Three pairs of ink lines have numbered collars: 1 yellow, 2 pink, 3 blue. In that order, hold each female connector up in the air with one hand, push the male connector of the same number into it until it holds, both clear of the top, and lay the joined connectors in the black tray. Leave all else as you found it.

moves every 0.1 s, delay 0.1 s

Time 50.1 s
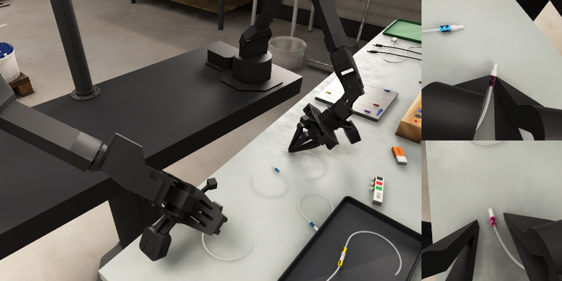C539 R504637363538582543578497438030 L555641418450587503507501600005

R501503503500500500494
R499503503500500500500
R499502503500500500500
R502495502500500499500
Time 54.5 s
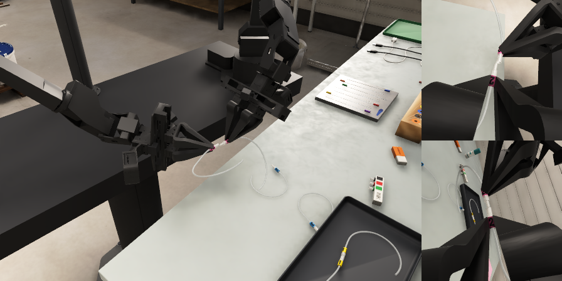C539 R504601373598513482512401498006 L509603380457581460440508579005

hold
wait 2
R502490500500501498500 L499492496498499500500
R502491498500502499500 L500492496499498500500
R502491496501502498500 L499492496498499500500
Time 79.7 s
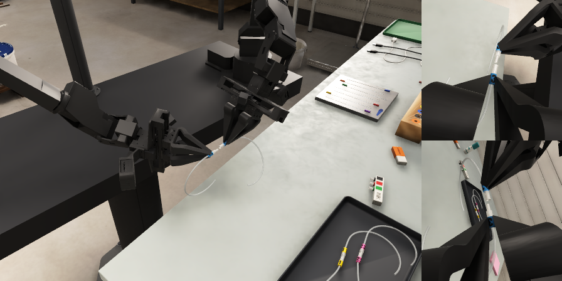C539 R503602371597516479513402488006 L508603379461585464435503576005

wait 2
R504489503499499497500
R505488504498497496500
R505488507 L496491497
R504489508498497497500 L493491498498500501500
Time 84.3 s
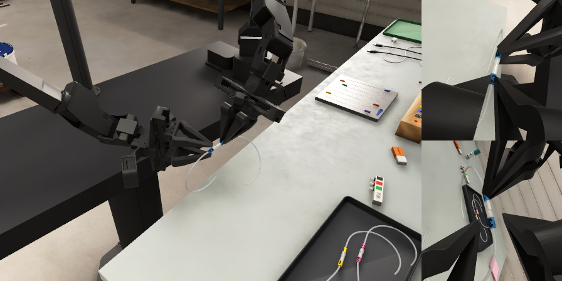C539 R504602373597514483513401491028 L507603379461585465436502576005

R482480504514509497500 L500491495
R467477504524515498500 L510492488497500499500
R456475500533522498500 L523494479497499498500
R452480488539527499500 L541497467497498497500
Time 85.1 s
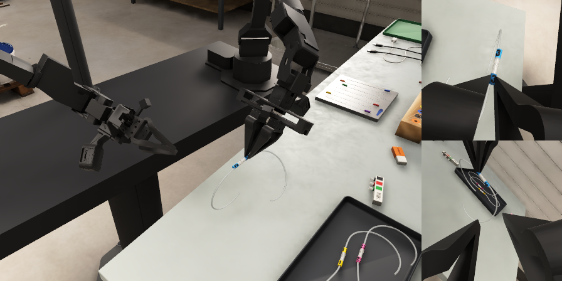C539 R484600367582536456497425434028 L523605366465585461433507574005

R475494448543537498500 L561499450493495498500
R477494448542537497500 L560502450492495498500
R477494449542537496500 L557508451492495499500
R479493453539535495500 L550521457493496499500
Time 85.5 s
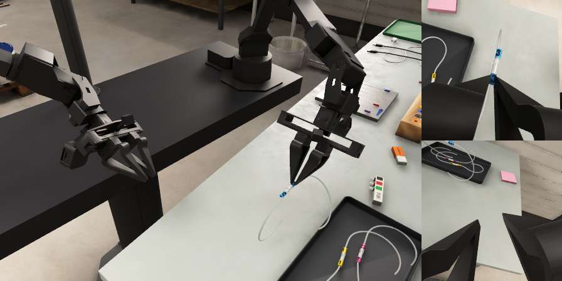C539 R475602350561559447466460415028 L543609351470584455429512570005

R482492458536533493500 L541534464495497499500
R486491467530527493500 L527543474497499499500
R491490476524521493500 L515547482500501499500
R497488487 L506541488
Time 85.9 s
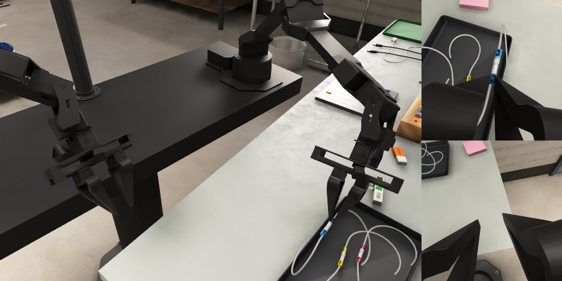C539 R467604336545577454435492424028 L555623342472583453427514567005

R501487495508506495500 L501532492500501500500
L500520493499501500500
R505486501 L500511494499501500500
L499506496499501500500
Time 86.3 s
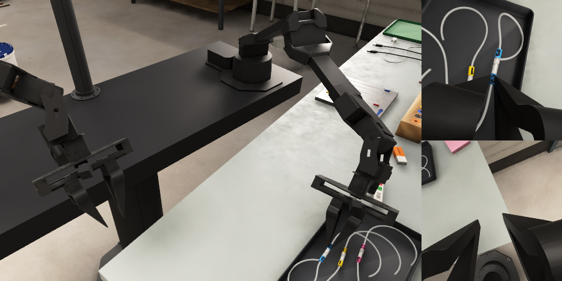C539 R466605334542580457429499429028 L556636341471585456428511569005

L498504499500500500500
L498502500500500500500
hold
L499494498499500500500
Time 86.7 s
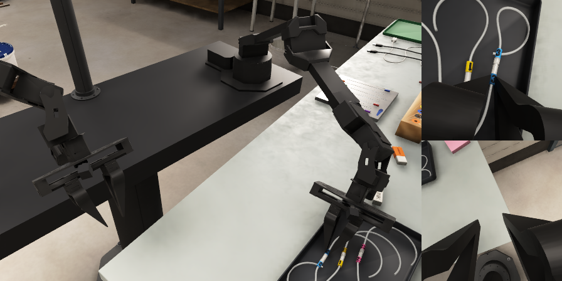C539 R466605334542580457429499429028 L556640341471585457428511569005

L499487495497500499500
L499486495
hold
hold
L499486495497500499514
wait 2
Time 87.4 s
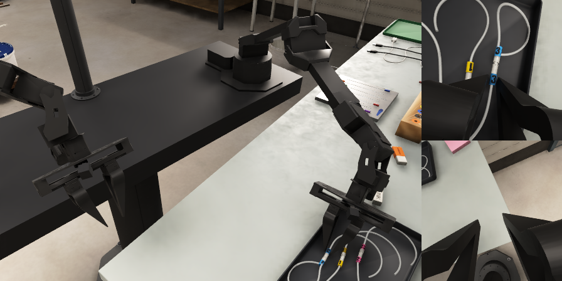C539 R466604334542580457429499429028 L556640341471585456428511569019

L499486496
L499483496
L501471496
L502455498496499499500
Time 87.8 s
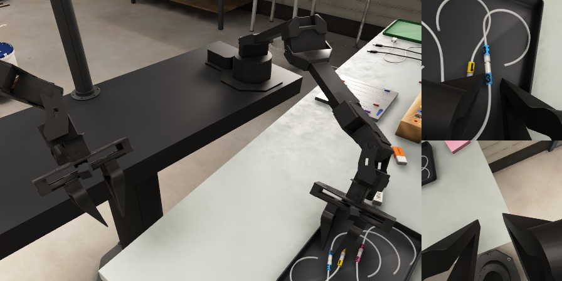C539 R466604334542580457429499429028 L556640341471585456428511569019

L506435503
L510416507494499499520
L518412514495500498500
L524419519
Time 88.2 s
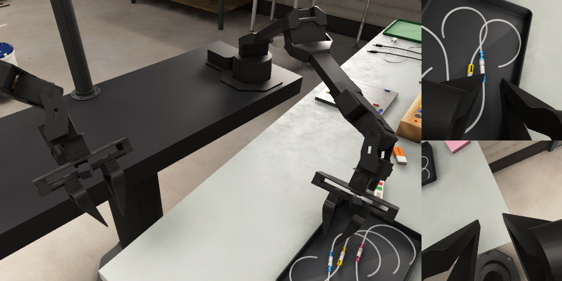C539 R466604334542580457429499429028 L557628343471585456428511569036

L525435520498499498500
L521448517
L513461511
L505469505
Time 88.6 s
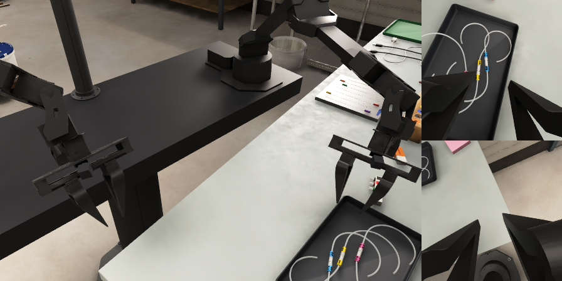C539 R466604334542580457429499429028 L564615349472586457427511568039

hold
hold
hold
hold
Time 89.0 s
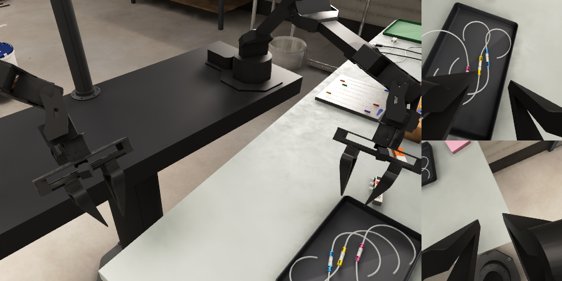C539 R466604334542580457429499429028 L565614350472586458427510568039

hold
hold
hold
hold
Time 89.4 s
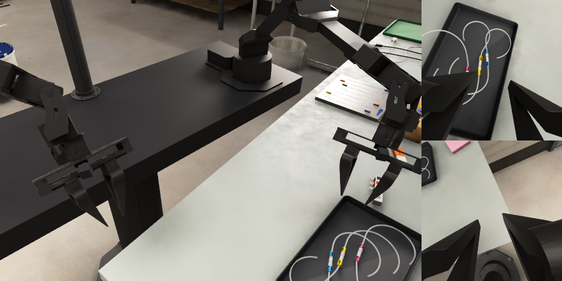C539 R466604334542580457429499429028 L565614350472586458427510568039

hold
hold
hold
hold
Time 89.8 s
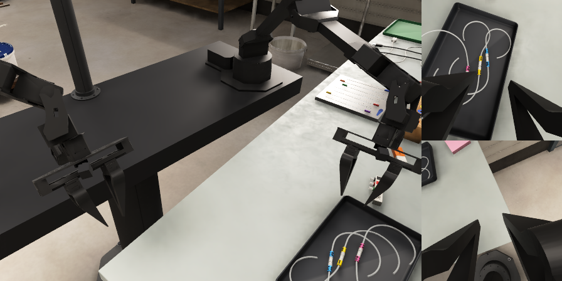C539 R466604334542580457429499429028 L565614350472586458427510568039

done
